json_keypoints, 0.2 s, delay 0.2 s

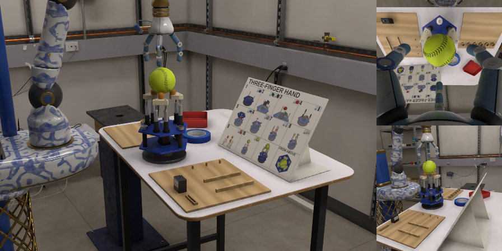R 460 -79 373, -1 0 -100, 50 86 -1, 120, tips 0 -70 147, 58 34 147, -58 34 147. Base. Camera -172 -1566 650, 42 85 -31, 89 -45 -1
{"arm": {"points": [461.7, -78.5, 493.3, 425.3, -139.1, 373.8, 495.6, -18.5, 372.8], "thumb": [0.0, -69.7, 147.3], "index": [57.9, 33.5, 146.9], "middle": [-57.9, 33.5, 146.9]}, "base": [0.0, 0.0, 0.000]}

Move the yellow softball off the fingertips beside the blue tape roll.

{"arm": {"points": [461.4, -77.0, 445.8, 423.9, -139.8, 326.4, 496.6, -15.1, 325.2], "thumb": [0.0, -71.1, 146.9], "index": [60.9, 35.2, 145.8], "middle": [-60.9, 35.2, 145.8]}}
